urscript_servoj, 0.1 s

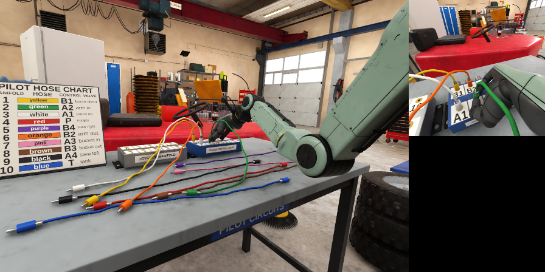R joints 25 27 88 16 -66 34, 770 -213 921, 45 43 -78, 69 -72 1, 3, tips 22 40 129, 24 69 131, 8 55 74, -13 53 66. Torso joints 610. Camera 133 435 1100, 71 -68 -18, -69 -73 4
servoj([0.4444, 0.4700, 1.5350, 0.2800, -1.1481, 0.5899])
rq_move(249)
set_thumb([0.022, 0.040, 0.129])
set_index([0.024, 0.069, 0.131])
set_middle([0.008, 0.055, 0.074])
set_ring([-0.013, 0.053, 0.066])
set_torso([0.610])

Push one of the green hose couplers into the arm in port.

servoj([0.4447, 0.4700, 1.5260, 0.2804, -1.1420, 0.5879])
rq_move(255)
set_thumb([0.024, 0.053, 0.123])
set_index([0.027, 0.056, 0.124])
set_ring([-0.014, 0.052, 0.067])
